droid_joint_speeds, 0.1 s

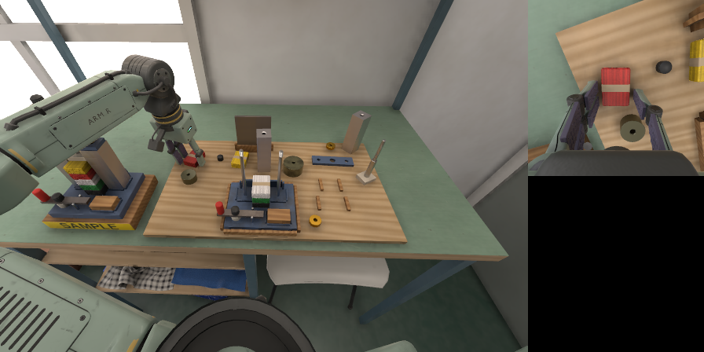R joints -61 107 83 103 -107 -84 -7, 738 36 35, 12 -9 -99, -60 -80 0, 54. Torso joints 605. Base. Head -17 47. Camera 232 -24 454, 65 -20 -73, -30 -95 0

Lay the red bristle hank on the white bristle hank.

[0.00, 0.00, 0.00, 0.00, 0.00, 0.00, 0.00, 0.70, 0.000, 0.000, 0.000, 0.00, 0.00, 0.00]
